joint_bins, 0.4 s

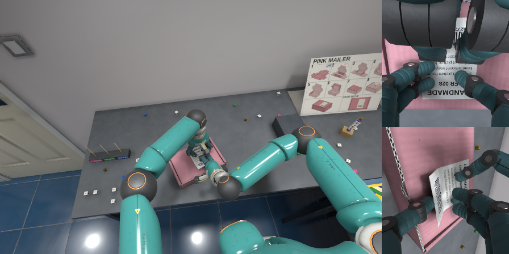R joints 78 37 -81 123 26 -95 101, 457 -33 102, 71 2 -70, 70 2 71, 21, tips 0 -22 146, 12 16 147, -12 16 147. L joints 96 18 -82 56 97 -83 -31, 517 -32 85, -9 -1 -100, -5 100 0, 24, tips 0 20 143, 12 -21 146, -12 -21 144. Torso joints 478. Base. Camera 166 102 848, 54 -16 -83, -35 -93 -5

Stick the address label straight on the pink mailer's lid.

128 129 134 132 142 125 126 32 128 130 128 128 128 128 128 128 128 128 128 128 128 128 128 128 66 128 129 128 128 126 128 128 127 128 128 128 128 128
